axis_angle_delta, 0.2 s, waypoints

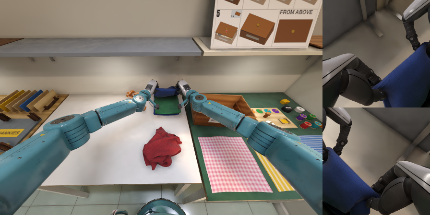R 742 -117 915, 69 22 -68, 65 20 73, 3, tips 15 34 124, 22 52 126, 5 53 127. L 741 20 919, 70 -23 -68, -65 22 -73, 2, tips 15 -36 125, 22 -52 126, 3 -53 126. Base. Head -1 46. Camera 158 -1 1340, 70 -1 -72, -2 -100 0

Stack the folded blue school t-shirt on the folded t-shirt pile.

right position: -2.1 -0.1 -1.4; rotation: -0.01 -0.92 0.40 0.5; gripper: 0.0; thumb: 0.4 3.3 -1.5; index: -0.4 -2.4 -1.2; middle: 0.0 -1.4 -0.7
left position: -2.2 0.0 -1.4; gripper: 0.0; thumb: 0.4 -3.4 -1.6; index: -0.4 2.4 -1.2; middle: 0.1 1.2 -0.7
base: 0.0 0.0 0.0
